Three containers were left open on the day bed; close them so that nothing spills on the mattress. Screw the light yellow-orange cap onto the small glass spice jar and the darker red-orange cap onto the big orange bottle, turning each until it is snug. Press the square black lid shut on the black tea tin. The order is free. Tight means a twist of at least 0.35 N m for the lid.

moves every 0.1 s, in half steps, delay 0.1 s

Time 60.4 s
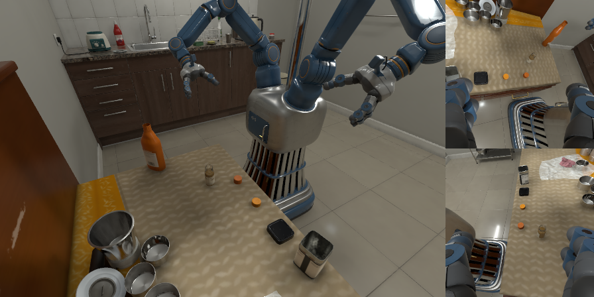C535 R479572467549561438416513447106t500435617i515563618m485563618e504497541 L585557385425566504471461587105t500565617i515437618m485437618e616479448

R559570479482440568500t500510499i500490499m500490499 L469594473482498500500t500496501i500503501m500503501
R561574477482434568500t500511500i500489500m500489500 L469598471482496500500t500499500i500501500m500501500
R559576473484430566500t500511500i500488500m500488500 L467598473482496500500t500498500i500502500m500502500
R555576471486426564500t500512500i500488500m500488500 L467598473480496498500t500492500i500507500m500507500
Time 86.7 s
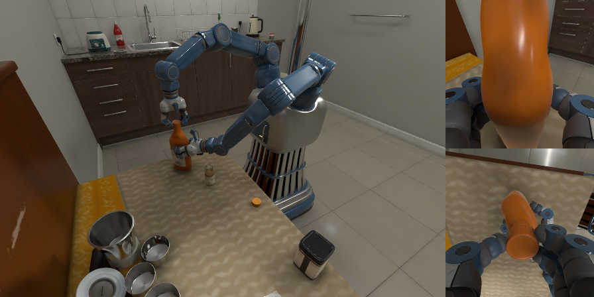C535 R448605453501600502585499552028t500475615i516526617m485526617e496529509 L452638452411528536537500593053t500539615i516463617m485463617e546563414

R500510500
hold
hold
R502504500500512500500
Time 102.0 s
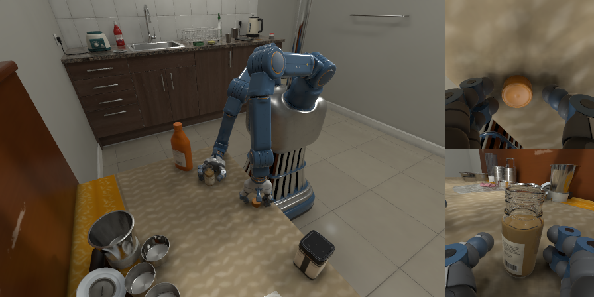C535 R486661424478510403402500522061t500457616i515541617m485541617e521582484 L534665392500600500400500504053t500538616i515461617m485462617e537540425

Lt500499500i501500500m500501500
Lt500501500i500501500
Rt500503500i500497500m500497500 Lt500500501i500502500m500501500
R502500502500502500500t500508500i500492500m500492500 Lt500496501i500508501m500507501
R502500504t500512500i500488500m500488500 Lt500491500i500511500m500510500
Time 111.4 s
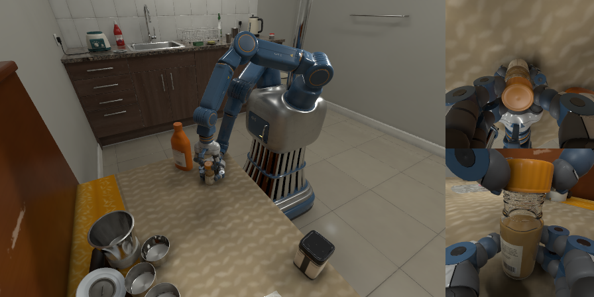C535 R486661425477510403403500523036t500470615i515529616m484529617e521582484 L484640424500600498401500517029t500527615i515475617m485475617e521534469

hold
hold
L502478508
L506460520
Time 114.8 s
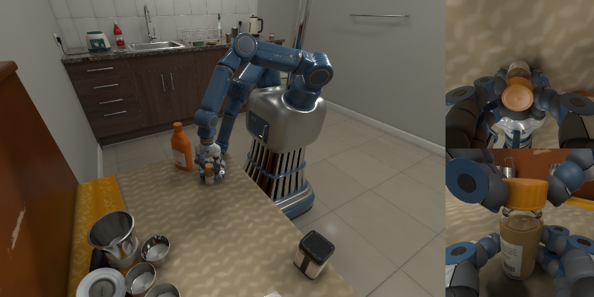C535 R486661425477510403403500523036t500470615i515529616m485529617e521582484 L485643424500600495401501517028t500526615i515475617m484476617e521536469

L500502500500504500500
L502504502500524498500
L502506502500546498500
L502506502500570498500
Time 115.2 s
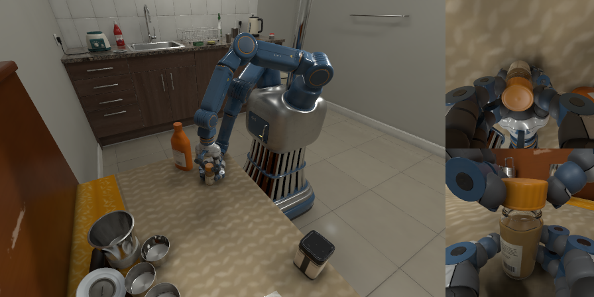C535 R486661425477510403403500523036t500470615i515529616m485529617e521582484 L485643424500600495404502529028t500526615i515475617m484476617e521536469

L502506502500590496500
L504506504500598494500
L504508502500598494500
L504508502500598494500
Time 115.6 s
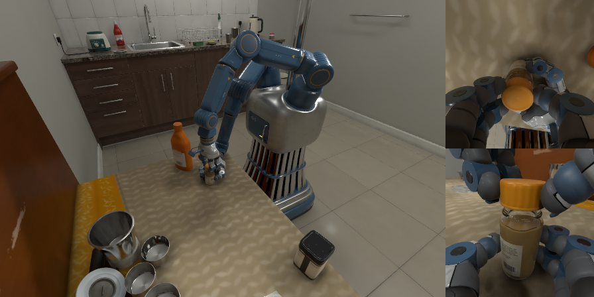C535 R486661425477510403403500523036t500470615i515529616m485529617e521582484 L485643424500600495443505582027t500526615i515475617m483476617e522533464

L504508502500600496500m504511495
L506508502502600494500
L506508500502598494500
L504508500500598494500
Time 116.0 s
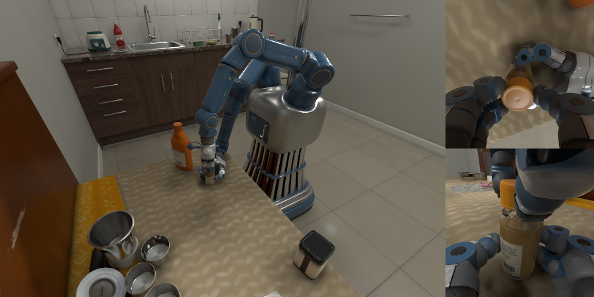C535 R486661425477510403403500523036t500470615i515529616m485529617e521582484 L485644424500600495515505599027t500525615i515475617m484476617e525530457

L504506500500598494500
L504508500500598494500
L504508498500600494500
L504508498500600494500
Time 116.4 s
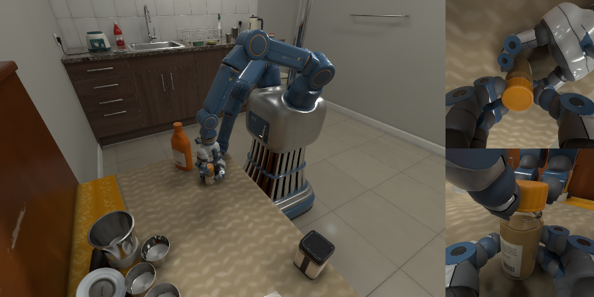C535 R486661425477510403403500523036t500470615i515529616m485529617e521582484 L485644424500600495578503563027t500525615i515475616m484476617e527529450

L504508498500598494500
L504508498500598494500
L502506498500600494500
L502506498500600494500
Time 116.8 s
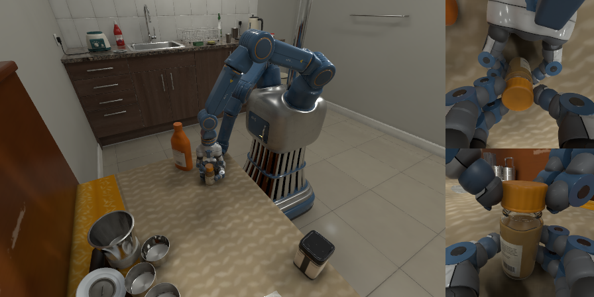C535 R486661425477510403403500523036t500470615i515529616m484529617e521582484 L486644424500600495600500493027t500526615i515475616m484476617e530528443

L502506498500598494500
Ri501489497 L502506498500598494500
L502506498498598494500
L502506498498598494500
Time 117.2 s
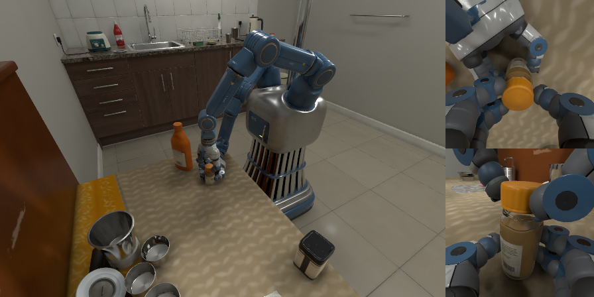C535 R486661425477510403403500523036t500470615i515529617m484529617e521582484 L485644423499600496568497427027t500526615i515475616m484476617e533529436

L500506498498598494500
L500506498500596494500
L500506500500592494500
L500506500498584496500t500485492i497511496m505510496
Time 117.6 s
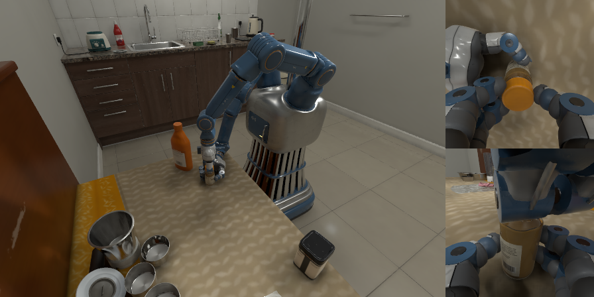C535 R486661425477510403403500523036t500470616i515528617m484529617e521582484 L485644423500600496502496400027t500526616i514475616m483477616e536532430

Rt500516493i501490497 L500508500498574496500
L500506500498564498500i500512495m508509496
L498506500500554498500
L500506500500532498500t500486493i502514495m511508497
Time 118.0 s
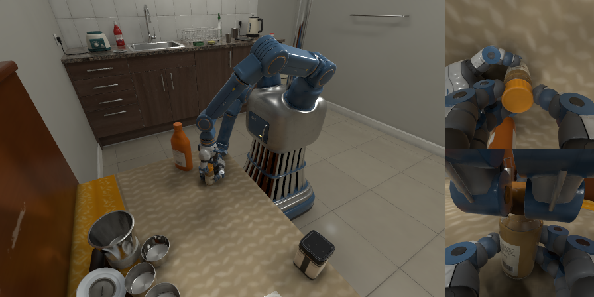C535 R485661425476510403403500524036t500470616i515528617m484528616e521582484 L485644423500600495453496412027t500526615i511474616m480478616e538534426

L500506502
L500506502498506500500
hold
Rt500517492m502489497 L502506502500506500500i503514494m513508496
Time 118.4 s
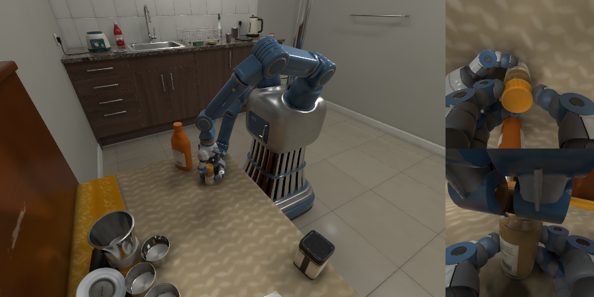C535 R485661425476510404403500525036t500470616i514528616m484528616e521582484 L485644423500600495446496416027t500525615i511474617m480478616e539534425

L500506502500518500500
L500506502498528500500
L500506502498520498500
L502506500500510498500
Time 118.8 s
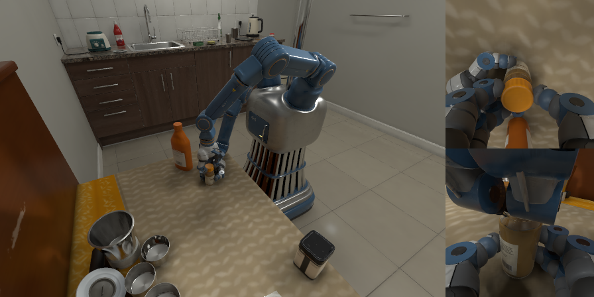C535 R485661425476510404403500525036t500470616i515528616m484528616e521582484 L485644423500600495437496423026t500525615i512474617m480479615e539535425

L502506500500506500500t499486493m513506498
hold
L502504502500506500500
L500506500500518500500
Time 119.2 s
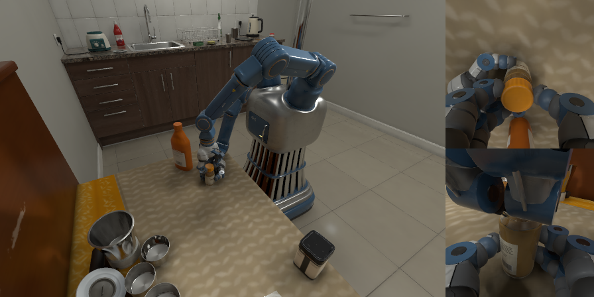C535 R485661425475510404403500525036t500470616i515528616m484528616e521582484 L485644423500600495436497423026t500525615i512473617m480479616e539535425

L500508500500528500500t499486493m514506497
L502506500498522500500
Lt499486493i504515494m515505497
hold
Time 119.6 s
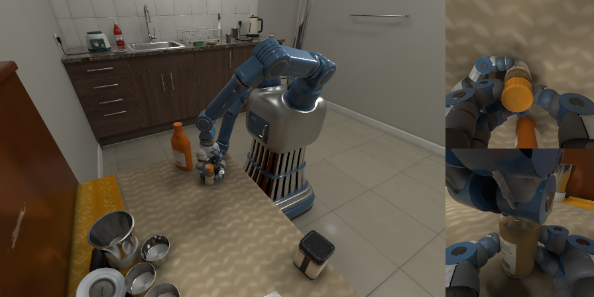C535 R485661425475510404403500525036t500469616i515528616m485528616e521582484 L485644423500600495427497431026t500525615i511473617m480480615e540535424

hold
L500506502500512498500
L500508502500526498500t499486493m516504498
L502508500498526500500
L504508500498516500500
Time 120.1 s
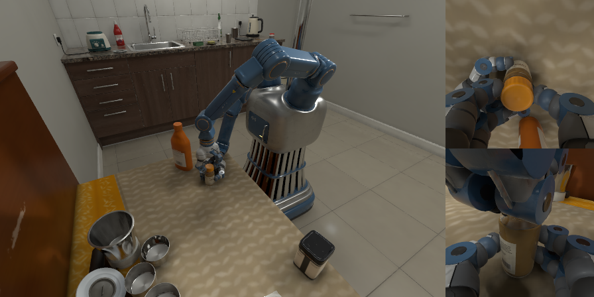C535 R485661425475510404403500525036t500469616i515528616m485528616e521582484 L484644423500600496423497437026t500525615i512473617m481480615e540536423

Lt499486493i504516494m516503498
Rt500518491i501492498m501491498 L502508500t499486493
Lt499486493m516502498
L500500500500500500500t499486493
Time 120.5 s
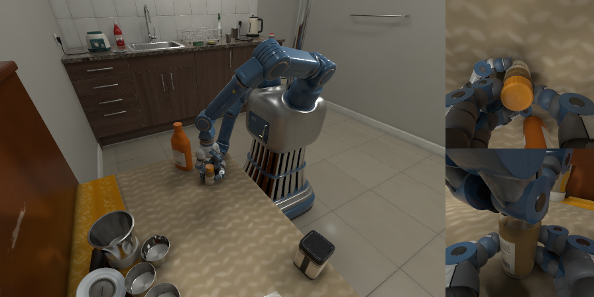C535 R485661425475510404403500525036t500469616i515528616m485528616e521582484 L484644423500600495420497440026t500525615i512472617m482481615e540536423

Lt499486492
Lt499486493i504517493
Lt499487493i500518493m511502499
Lt499487494
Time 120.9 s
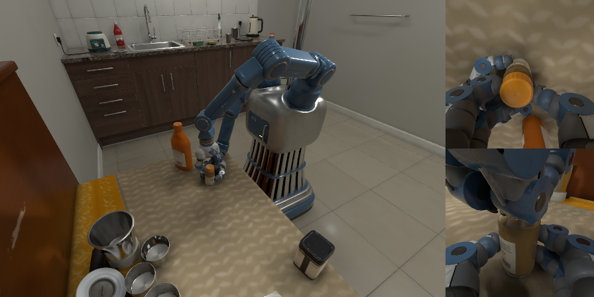C535 R486661425476510404403500524036t500469616i516527616m485528616e521582484 L484644424500600496421498439025t500524614i516472617m486481615e540536423

L500498500500500500500t499487494
Lt499487493
Lt499488493i499518492
Lt499488493m509502498
L500498500500500500500t499488494
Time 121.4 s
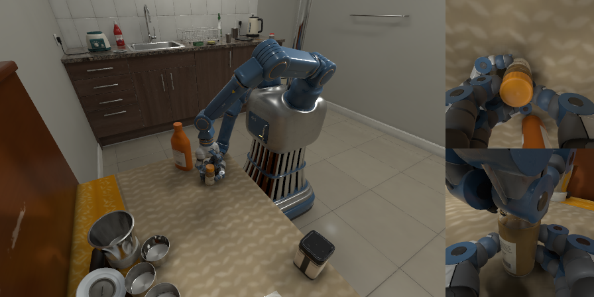C535 R486661425476510403403500524036t500469616i516527616m486528616e521582484 L484644424501600496421498438025t500524614i516472617m486481616e539536424

Ri499492498 Lt499488494
Lt499488494
Lt499488494i498519492
Rt500516492m499490497 Lt499489494i498516493m505501499
Rt500508497i499497499m500495499 Lt500495498i499508498m502501500
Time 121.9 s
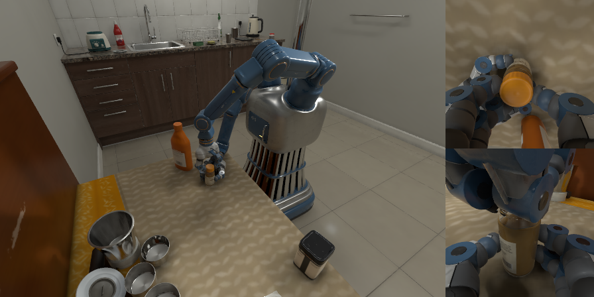C535 R486661425476510403403500524036t500469616i516528617m486528617e521582484 L484644424501600496422498437025t500524614i516472617m486481616e539536424

Rt500499500i500500499m500499500 Lt500501500i501500500m501500500
Rt500499500i500501500m500501500 Li501499500m501499500
Rt500499500i500502500m500502500 Lt500502500i501499500m501498500
Rt500499500i500503500m500503500 Lt500502500i500498500m501497500
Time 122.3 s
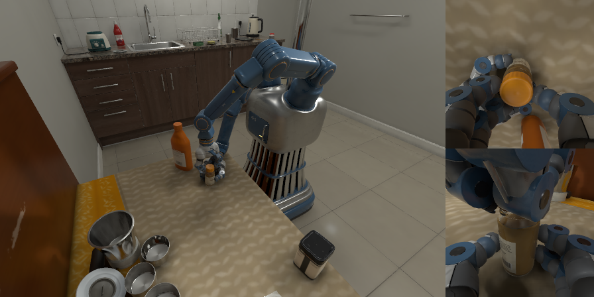C535 R486661425476510403403500524039t500467616i516528616m486529617e521582484 L484644424501600496422498438028t500526615i516470618m485481616e539536424

Rt500497499i500504500m500504500 Lt500504500i500497500m501495500
Rt500491499i500509500m500510500 Lt500511500i499491499m501484500
Rm499508501 Lt500510501i499493500m500485501
Rt500494500i499507501 Li499496500m500488501
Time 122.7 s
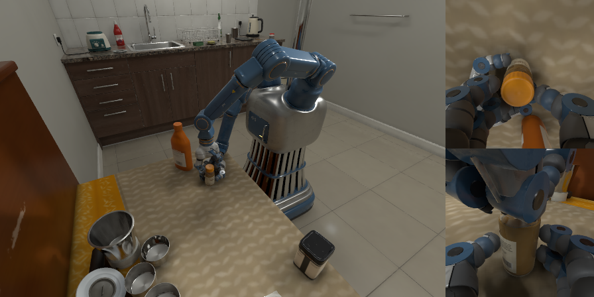C535 R486661425477510403403500523045t500464616i516532617m486533617e521582484 L484644424501600496421498438035t500530615i517467618m485476616e539536424

Rt500498500m499503500 Li499500500
hold
hold
Ri500501500m500501500
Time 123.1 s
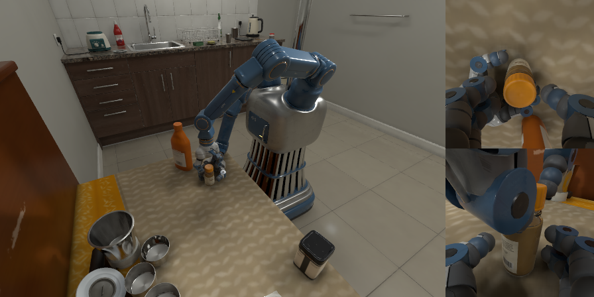C535 R486661425477510403403500523057t500459616i515538617m485539617e521582484 L484644424501600496421498438050t500537616i515463618m485465617e539536424

Lm499500500
hold
hold
R507494522 L504476498
R513486546 L508450496
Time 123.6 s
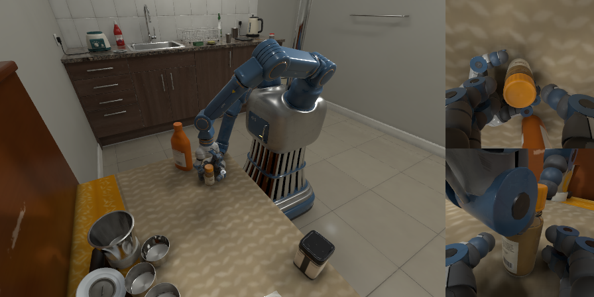C535 R486661425477510403403500523058t500459616i515539617m485539617e521582484 L484644424501600496421498438050t500537616i515464618m485464617e539536424

R516478566 L522424487
R518472580 L539408477
R520462588e474464507 L553408469
R518454588e466458513 L561416465
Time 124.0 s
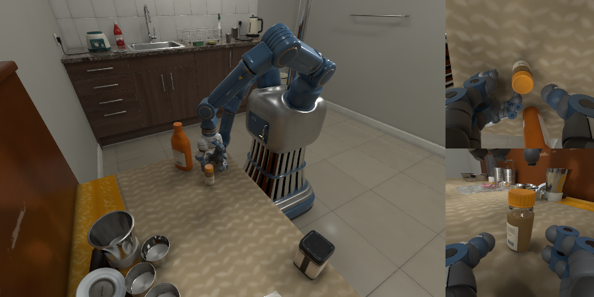C535 R489657439477511403403500523058t500459616i515539617m485539617e519576484 L489629421500600496421498438050t500537616i515464618m485464617e547524422

R516448586e449452527 L553434469
R514446586e437456543 L537454477
R514448582e431454554 L518476490
R512454576e430462564
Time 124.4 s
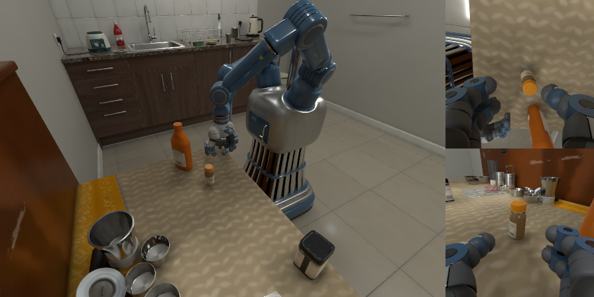C535 R492646459477511403403500524058t500459616i515539617m485539617e508566489 L500614414500600496421498438050t500537616i515464618m485464617e560511419

R511464560e449472553
R507472542e465478539
R503486522e479492526
R500496508
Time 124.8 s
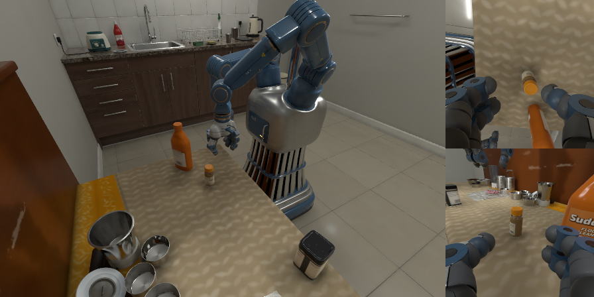C535 R494637472477511403403500523058t500459616i515539617m485539617e497559500 L501613414501600496421498438050t500537616i515464618m485464617e561510419

hold
hold
hold
hold
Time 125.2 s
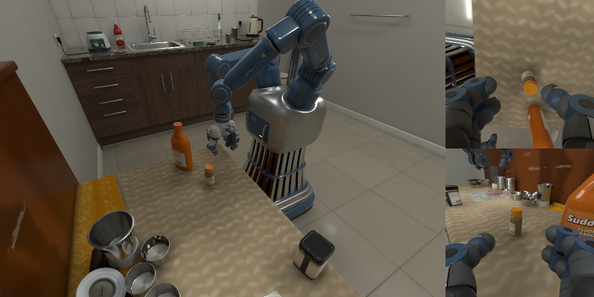C535 R494637473477510403403500523058t500459616i515539617m485539617e496559502 L501613414501600496421498438050t500537616i515464618m485464617e561510419

hold
hold
R500500500
hold
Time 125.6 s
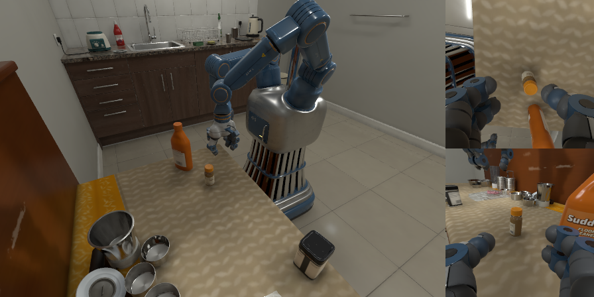C535 R494637473477510403403500523058t500459616i515539617m485539617e496559502 L501613414501600496421498438050t500537616i515464618m485464617e561511419

hold
hold
hold
hold
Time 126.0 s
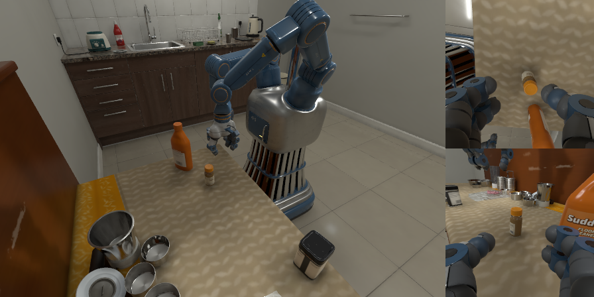C535 R494637473477510403403500523058t500459616i515539617m485539617e496559502 L501613414501600496421498438050t500537616i515464618m485464617e561511419

done
